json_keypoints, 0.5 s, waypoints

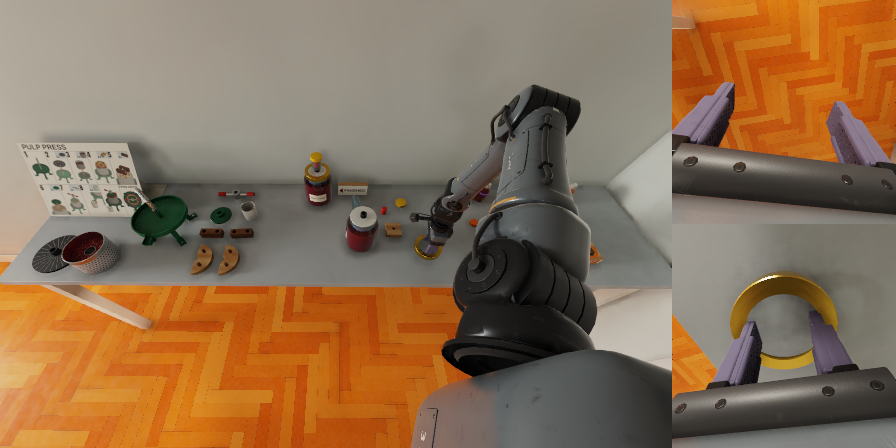R 56 -664 54, 0 0 -100, 23 -97 0, 49. L 564 343 150, 11 -9 -99, 8 -99 10, 94. Base. Head -68 54. Camera 187 -68 875, 22 -55 -81, -93 -38 0
{"right": {"points": [55.8, -664.0, 174.0, 48.0, -630.6, 53.9, 63.6, -698.0, 54.1]}, "left": {"points": [550.0, 354.1, 268.2, 567.9, 286.2, 155.4, 559.3, 399.3, 143.6]}, "base": [0.0, 0.0, 0.000], "head": [-1.186, 0.940]}

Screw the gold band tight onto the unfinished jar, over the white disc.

{"right": {"points": [119.6, -652.7, 265.1, 100.5, -620.4, 145.1, 138.6, -684.6, 145.0]}, "left": {"points": [550.4, 354.0, 268.4, 568.3, 286.2, 155.6, 559.7, 399.2, 143.8]}}
